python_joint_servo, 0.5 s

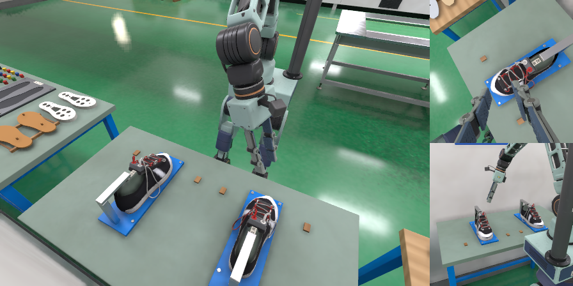R joints -6 21 2 102 26 53 -78, 517 173 290, 6 37 -93, 95 -31 -6, 40. Torso joints 432. Base. Camera 892 206 698, -64 -30 -71, -44 90 2
arm.servo_j([-0.110, 0.371, 0.042, 1.774, 0.450, 0.925, -1.358])
arm.gripper.move(0.040)
torso.move(0.432)
base.move(0.000, 0.000, 0.000)

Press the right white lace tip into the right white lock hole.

arm.servo_j([-0.154, 0.348, 0.006, 1.751, 0.398, 0.992, -1.170])
